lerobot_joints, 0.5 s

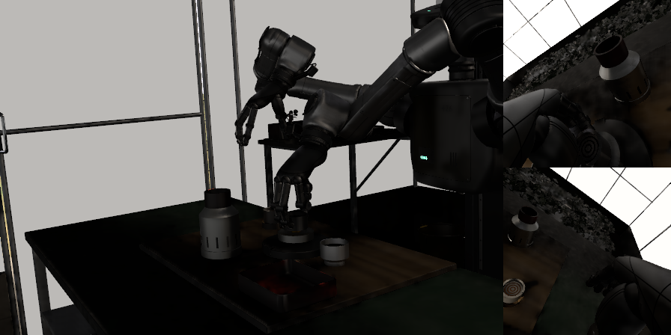R joints 91 62 -55 112 -104 93 -112, 559 -131 206, 0 0 -100, 100 0 0, 104, tips 9 -10 133, 25 112 135, 7 113 135, -11 113 131. L joints 114 57 -116 124 66 -72 125, 635 178 76, 0 0 -100, -87 -50 0, 42, tips 14 -20 134, 26 -78 135, 6 -78 136, -11 -44 64. Torso joints 542. Camera 1082 1141 351, -35 -92 -16, -93 36 -6
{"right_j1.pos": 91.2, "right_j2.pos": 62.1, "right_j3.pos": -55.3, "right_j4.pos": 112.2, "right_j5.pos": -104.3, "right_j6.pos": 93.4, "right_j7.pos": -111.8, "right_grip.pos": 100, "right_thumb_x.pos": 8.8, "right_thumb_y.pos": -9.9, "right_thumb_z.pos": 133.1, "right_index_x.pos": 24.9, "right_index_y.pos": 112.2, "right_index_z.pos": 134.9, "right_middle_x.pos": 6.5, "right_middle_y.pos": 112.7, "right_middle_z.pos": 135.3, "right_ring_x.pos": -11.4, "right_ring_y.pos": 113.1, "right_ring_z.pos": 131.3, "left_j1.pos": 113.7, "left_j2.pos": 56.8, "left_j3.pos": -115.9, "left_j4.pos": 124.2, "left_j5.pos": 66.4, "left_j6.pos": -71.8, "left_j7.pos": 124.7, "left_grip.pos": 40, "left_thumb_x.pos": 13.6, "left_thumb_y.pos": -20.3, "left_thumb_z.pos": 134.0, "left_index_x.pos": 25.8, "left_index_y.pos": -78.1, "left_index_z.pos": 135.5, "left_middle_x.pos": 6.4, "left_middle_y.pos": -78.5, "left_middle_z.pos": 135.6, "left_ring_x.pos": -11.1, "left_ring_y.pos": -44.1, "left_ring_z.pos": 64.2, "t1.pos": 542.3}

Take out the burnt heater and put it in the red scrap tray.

{"right_j1.pos": 91.2, "right_j2.pos": 62.0, "right_j3.pos": -55.3, "right_j4.pos": 112.1, "right_j5.pos": -104.3, "right_j6.pos": 93.5, "right_j7.pos": -111.8, "right_grip.pos": 100, "right_thumb_x.pos": 8.8, "right_thumb_y.pos": -9.9, "right_thumb_z.pos": 133.1, "right_index_x.pos": 24.9, "right_index_y.pos": 112.2, "right_index_z.pos": 134.9, "right_middle_x.pos": 6.5, "right_middle_y.pos": 112.7, "right_middle_z.pos": 135.4, "right_ring_x.pos": -11.4, "right_ring_y.pos": 113.1, "right_ring_z.pos": 131.4, "left_j1.pos": 115.0, "left_j2.pos": 56.8, "left_j3.pos": -116.7, "left_j4.pos": 124.2, "left_j5.pos": 67.2, "left_j6.pos": -71.1, "left_j7.pos": 124.4, "left_grip.pos": 26, "left_thumb_x.pos": 16.6, "left_thumb_y.pos": -59.3, "left_thumb_z.pos": 121.0, "left_index_x.pos": 23.0, "left_index_y.pos": -57.2, "left_index_z.pos": 129.5, "left_middle_x.pos": 6.1, "left_middle_y.pos": -57.3, "left_middle_z.pos": 127.9, "left_ring_x.pos": -11.1, "left_ring_y.pos": -46.3, "left_ring_z.pos": 60.0, "t1.pos": 541.5}
